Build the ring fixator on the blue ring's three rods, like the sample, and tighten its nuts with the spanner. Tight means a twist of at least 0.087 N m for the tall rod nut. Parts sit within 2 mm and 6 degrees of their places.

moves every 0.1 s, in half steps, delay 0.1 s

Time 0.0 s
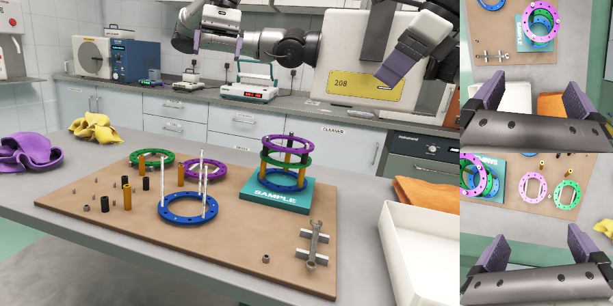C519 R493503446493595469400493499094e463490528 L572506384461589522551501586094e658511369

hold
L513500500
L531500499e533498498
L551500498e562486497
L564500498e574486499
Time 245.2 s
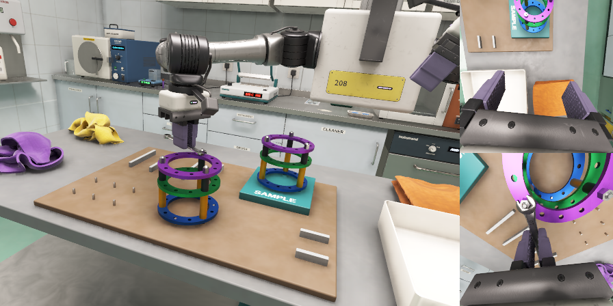C519 R482549396500600500423500436010e463506476 L588507384461589522551501586094e675509369

R505500504500512500500
R497500499500496500500
R496500497500492500500
hold
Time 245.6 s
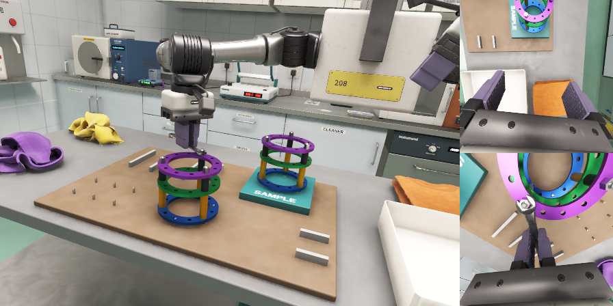C519 R482549397500600500421500438010e463506476 L588507384461589522551501586094e675509369

R495498503
R490498507
R487496509
R485492510
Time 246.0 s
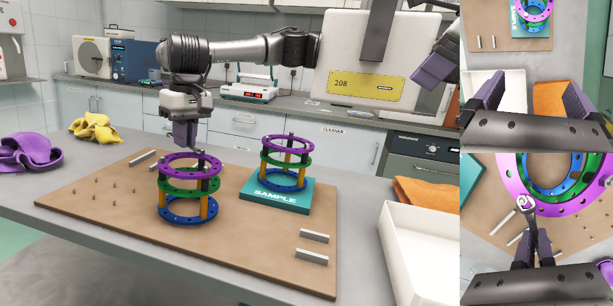C519 R480549398500600500422500438010e463505478 L588507384461589522551501586094e675509369

R488478504500498500500
R491464496
R484470483500494500500
R473484469500490500500
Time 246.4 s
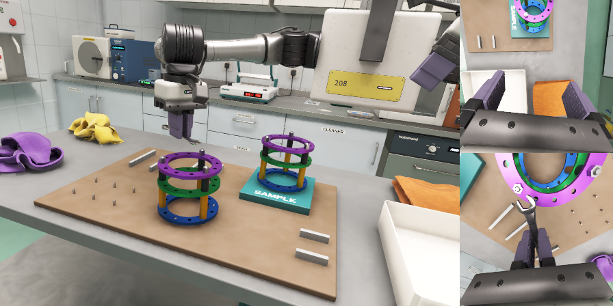C519 R477543397500600500423500436010e463503477 L588507384461589522551501586094e675509369

R458496454500486500500
R447502442498482501500
R444504441498480501500
R450506447498482501500
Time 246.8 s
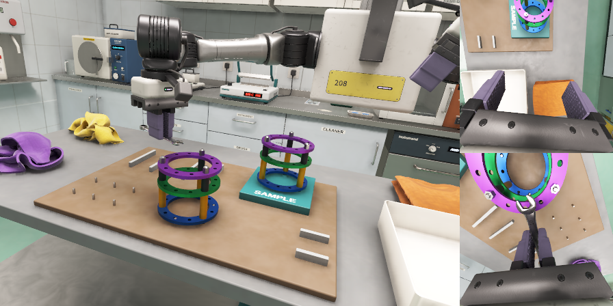C519 R467543386501600500432500427010e466503467 L588507384461589522551501586094e675509369

R467510463500488500500
R484514482
R495512494
R497506499
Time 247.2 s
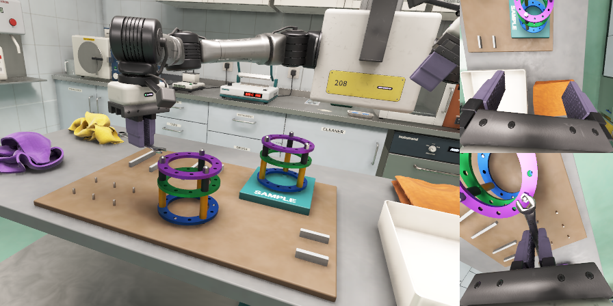C519 R462545381501600500436501423010e468504462 L588507384461589522551501586094e675509369

hold
hold
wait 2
R492506506
R486512512
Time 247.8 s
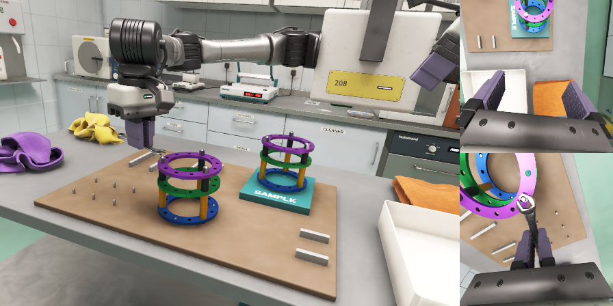C519 R462546381501600500436500423010e468504462 L588506384461589522551501586094e675509369

R489516508499502503500
R498516501
R505510497500500500500
hold
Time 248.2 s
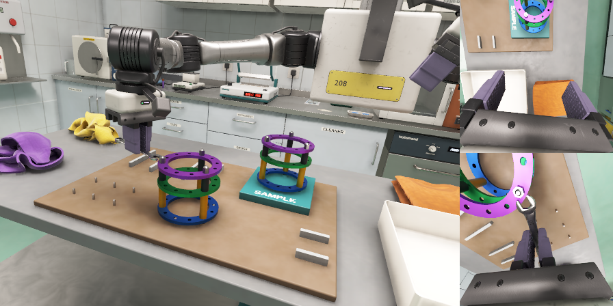C519 R461549382500600500435500424010e468505464 L588507384461589522551501586094e675509369

R502500499
R504500503500502500500
R509500504500510500500
R513500507500518500500
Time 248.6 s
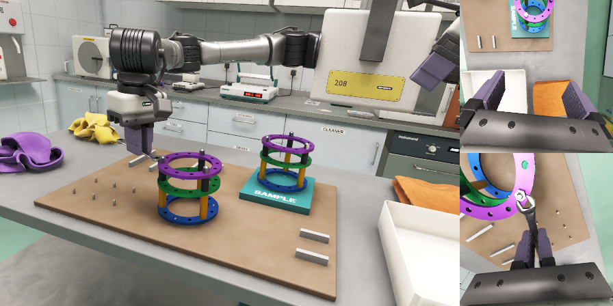C519 R461549382500600500433499426010e468505464 L588506384461589522551501586094e675509369

R515500508500524500500
R519500506500528500500
R517500502500522500500
R512500498502514499500
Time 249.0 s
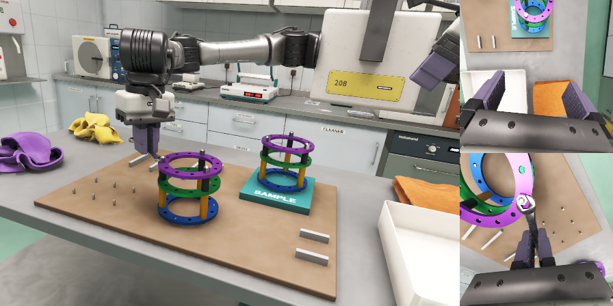C519 R465549383499600499420499440010e467506465 L588507384461589522551501586094e675509369

hold
hold
hold
R506500503500514500500
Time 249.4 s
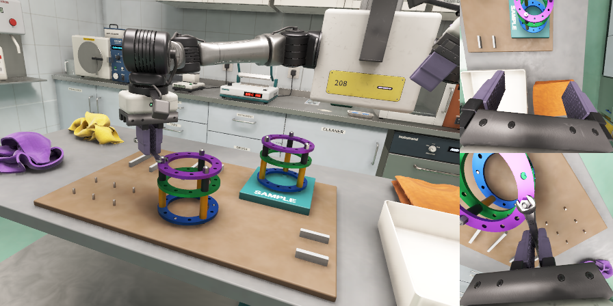C519 R466549383500600500419500442010e467506465 L588507384461589522551501586094e675509369

R513500507498528501500
R516500510498532501500
R515500508500532500500
R515500508502532499500
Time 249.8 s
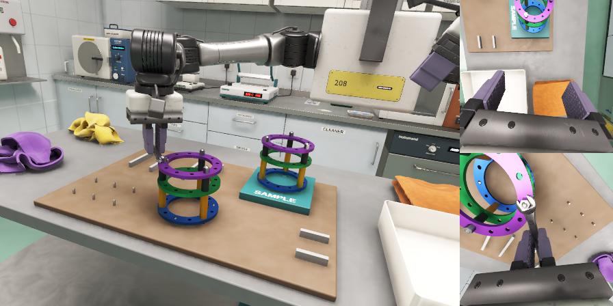C519 R468549385499600500408499461010e467506467 L588507384461589522551501586094e675509369

R517500507502532499500
R516500505499532498500
R518500504499532498500
R517500502500534500500
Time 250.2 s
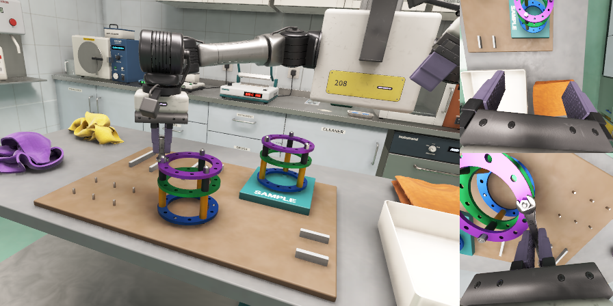C519 R472549386500600500401500485010e466507468 L588507384461589522551501586094e675509369

R517500502500534500500
R516500501500532500500
R518500500500532500500
R517500498500534500500
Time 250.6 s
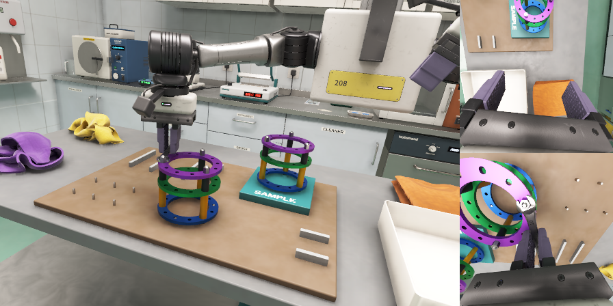C519 R476549386500600500400500510010e467508467 L588507384461589522551501586094e675509369

R515500499500530500500
R506500499500512500500
R497502499500494500500
R496502500e498492501
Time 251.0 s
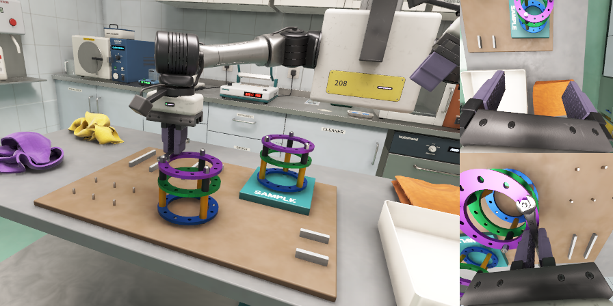C519 R477549386500600500402500520010e467508467 L588507384461589522551501586094e675509369

R499500503500496500500
R501498506
R501500511
R498498514
